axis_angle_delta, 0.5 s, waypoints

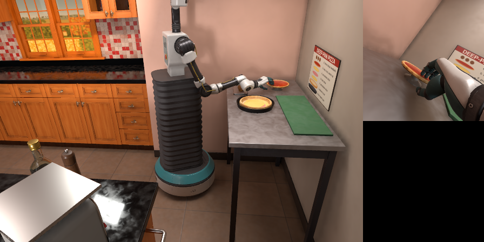R 655 -210 44, 76 12 -64, 64 9 77, 36, tips 15 22 124, 21 72 125, 4 72 125, -12 73 122, -28 75 109. Base. Camera -413 -1879 740, 19 87 -46, 97 -24 -5

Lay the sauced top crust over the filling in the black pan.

position: 2.8 0.5 -0.2; gripper: 3.6; thumb: 0.0 0.0 0.0; index: 0.0 0.0 0.0; middle: 0.0 0.0 0.0; ring: 0.0 -0.1 -0.1; little: 0.0 0.0 0.0
base: 0.0 0.0 0.0
